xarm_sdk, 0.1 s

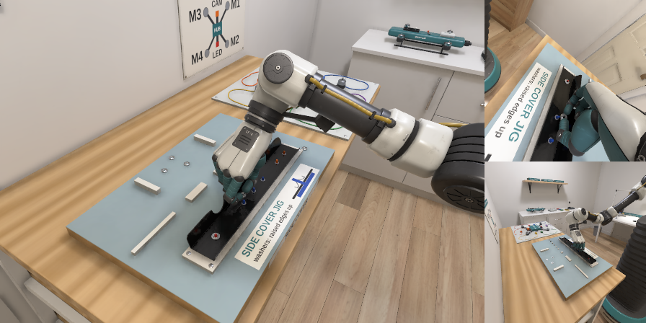R 478 -351 51, 7 -2 -100, 27 96 0, 2, tips 17 34 107, 19 57 108, 7 45 63, -10 43 56, -22 42 51. Base. Camera 337 51 459, 26 -75 -61, -93 -36 4
arm.set_servo_cartesian([478.2, -351.1, 51.4, -179.8, 4.4, 164.4])
arm.set_gripper_position(19)
arm.move_thumb(17.3, 34.1, 106.6)
arm.move_index(18.5, 57.3, 108.1)
arm.move_middle(6.7, 45.3, 62.7)
arm.move_ring(-10.1, 42.8, 55.7)
arm.move_little(-21.9, 41.6, 51.0)
base.move(0.0, 0.0, 0.0)

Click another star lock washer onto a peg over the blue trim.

arm.set_servo_cartesian([474.2, -349.1, 44.4, -179.8, 4.4, 164.4])
arm.set_gripper_position(0)
arm.move_thumb(17.8, 40.5, 103.7)
arm.move_index(19.5, 52.1, 104.9)
arm.move_middle(6.8, 44.6, 62.4)
arm.move_ring(-10.2, 43.2, 55.5)
arm.move_little(-21.3, 41.2, 51.3)
